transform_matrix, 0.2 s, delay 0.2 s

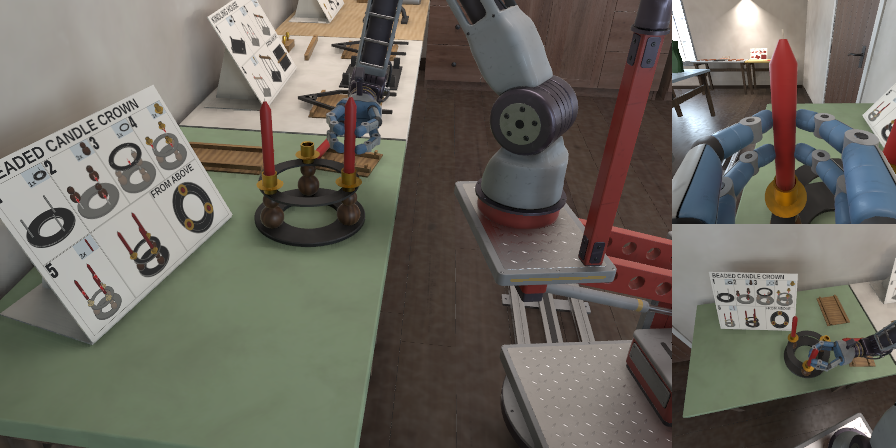R 640 -9 190, 22 97 -8, 98 -22 2, 15, tips 18 -15 147, 18 17 146, -18 16 146, -18 -15 146. Base. Camera 723 1045 644, -4 -85 -52, -100 5 0
matrix: -0.002 0.975 0.221 0.640 0.086 -0.220 0.972 -0.009 0.996 0.021 -0.084 0.190; gripper: 0.015; thumb: 0.018 -0.015 0.147; index: 0.018 0.017 0.146; middle: -0.018 0.016 0.146; ring: -0.018 -0.015 0.146
base: 0.000 0.000 0.000

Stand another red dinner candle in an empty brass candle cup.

matrix: -0.001 0.975 0.220 0.639 0.088 -0.219 0.972 -0.009 0.996 0.021 -0.086 0.184; gripper: 0.001; thumb: 0.019 -0.004 0.143; index: 0.018 -0.001 0.139; middle: -0.018 -0.002 0.139; ring: -0.018 0.001 0.140
